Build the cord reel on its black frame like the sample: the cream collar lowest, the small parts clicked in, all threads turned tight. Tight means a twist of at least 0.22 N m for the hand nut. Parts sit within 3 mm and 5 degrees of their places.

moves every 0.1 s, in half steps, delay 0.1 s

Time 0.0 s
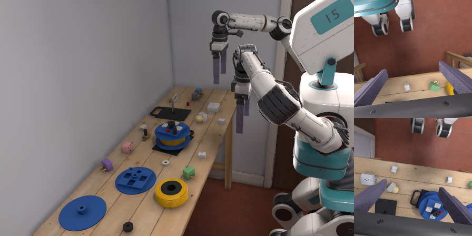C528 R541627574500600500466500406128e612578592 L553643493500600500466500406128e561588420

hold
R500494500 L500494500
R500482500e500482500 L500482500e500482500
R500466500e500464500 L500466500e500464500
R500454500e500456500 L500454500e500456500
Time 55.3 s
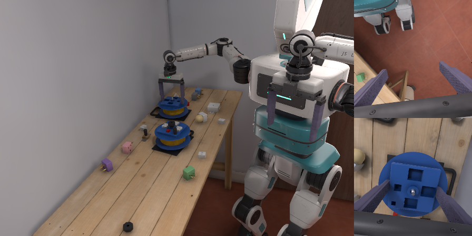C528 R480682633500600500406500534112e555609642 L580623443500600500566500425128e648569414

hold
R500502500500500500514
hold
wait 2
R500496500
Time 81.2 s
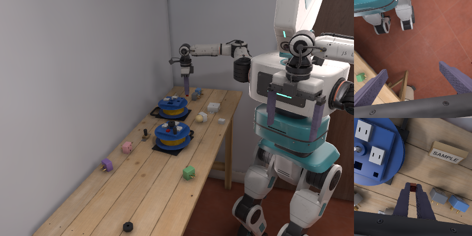C528 R501682661499600500511500599015e574614643 L580623443500600500566500425128e648568413

R482422459500508500500
R475442441500512500500
R468468424500514500500
R464490414498516500500
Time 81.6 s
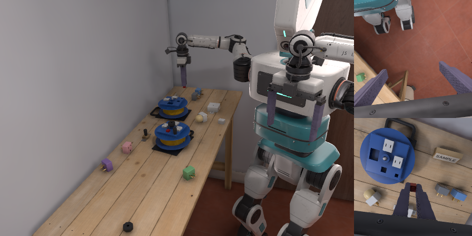C528 R498664652500600501518499598015e572607642 L580623443500600500566500425128e648568413

R464506416498516500500e464502500
R470516426498514500500e466508500
R477526447498510500500
R488534467500506500500
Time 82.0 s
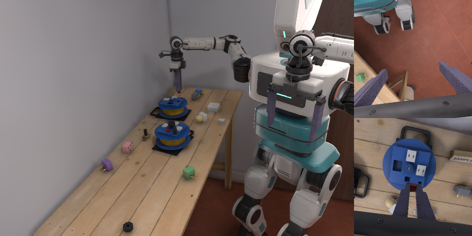C528 R490664634500600500529500596015e564606642 L580623443500600500567500425128e648568413

R495538486500504500500
R498534498
R500520502
R500506500
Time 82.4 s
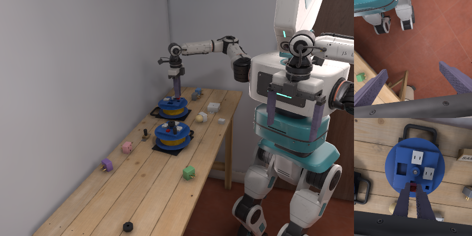C528 R489672630501600500532500595015e562607642 L580623443500600500566500425128e648568413

hold
hold
R500508502
R498514502
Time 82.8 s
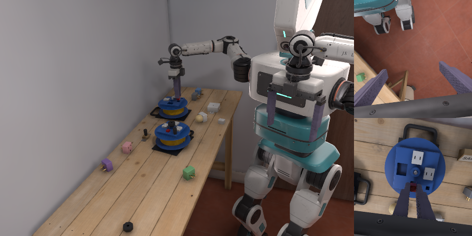C528 R488673630500600500532500595015e562607642 L580623443500600500566500425128e648568413

R498516502
R498518500
R500518500e500508500
R500522500e504514502
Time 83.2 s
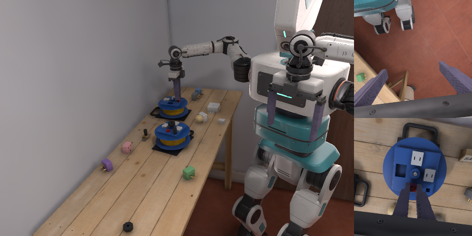C528 R488676630500600500532500595015e562608642 L580623443500600500566500425128e648568413

R500512500e500506500
hold
R500500500
hold
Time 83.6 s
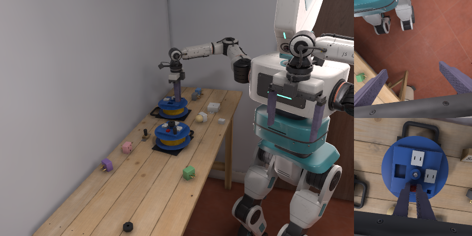C528 R488678630500600500532500595015e562609643 L580623443500600500567500425128e648569414

hold
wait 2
R500510500
R500520500
R500528500
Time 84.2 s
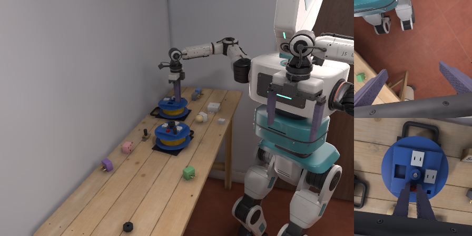C528 R488679630500600500532500595015e562609643 L580623443500600500566500425128e648569414

R500536500
hold
hold
R500522502
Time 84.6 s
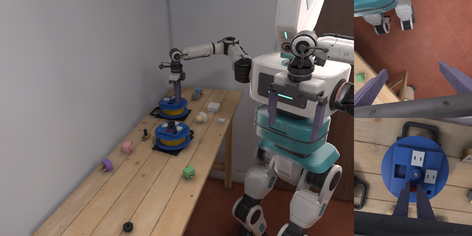C528 R488679630499600501532500595015e562609642 L580624442499600500566500425128e648569414

R500510502
R500498502
R500490500
R500490500500500500500
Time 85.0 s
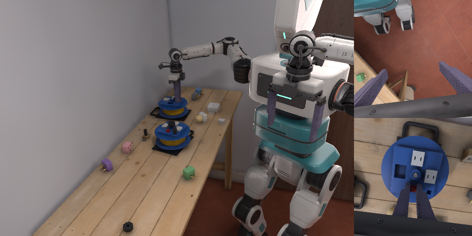C528 R488679630500600500532500595015e562609642 L580624443500600500567500425128e648569414

hold
R500496500
hold
hold
